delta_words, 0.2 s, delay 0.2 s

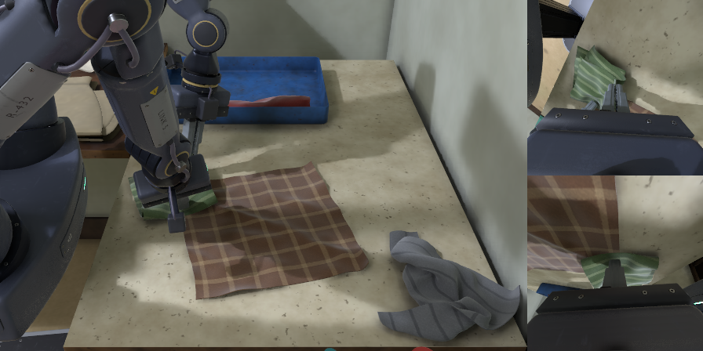R -142 591 735, 0 85 52, -95 16 -25, 0. L -137 557 844, -19 96 -21, 77 28 57, 2. Base. Camera 611, 0 59 81, 100 0 0

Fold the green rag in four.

R down 1 open 3 L right 4 down 11 away 6 tipnear 2 cw 11 tipleft 3 open 2
